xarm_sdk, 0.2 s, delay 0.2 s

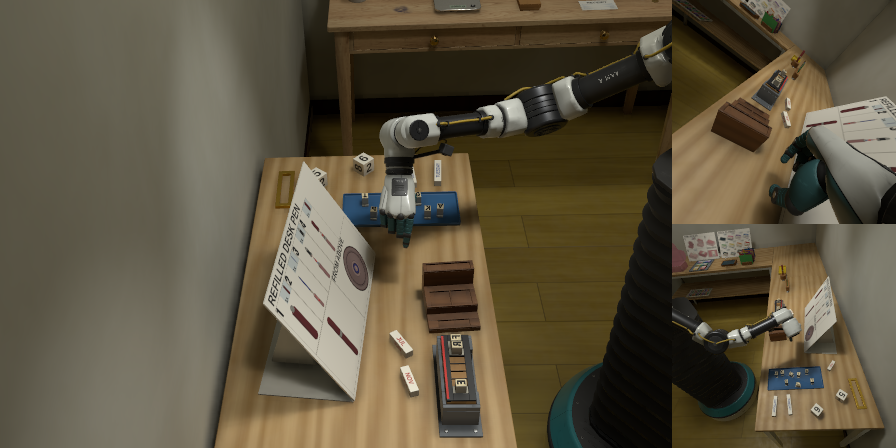R 493 -471 105, 3 6 -100, 69 72 6, 20, tips 15 22 124, 15 71 126, 6 44 74, -10 40 66, -21 39 60. Base. Camera 1350 467 1237, -44 -62 -65, -79 62 -5
arm.set_servo_cartesian([492.7, -470.7, 105.3, 176.5, -1.1, 136.4])
arm.set_gripper_position(179)
arm.move_thumb(14.7, 22.4, 124.2)
arm.move_index(15.0, 71.3, 125.7)
arm.move_middle(6.1, 43.9, 74.3)
arm.move_ring(-10.3, 40.2, 65.7)
arm.move_little(-21.4, 39.2, 59.7)
base.move(0.0, 0.0, 0.0)

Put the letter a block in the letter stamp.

arm.set_servo_cartesian([402.6, -522.6, 92.4, 178.0, -5.7, 135.6])
arm.set_gripper_position(182)
arm.move_thumb(14.8, 22.1, 124.2)
arm.move_index(14.8, 71.3, 125.6)
arm.move_middle(6.0, 44.0, 74.5)
arm.move_ring(-10.4, 40.5, 65.7)
arm.move_little(-21.2, 39.1, 59.7)
base.move(0.1, 0.1, 0.0)
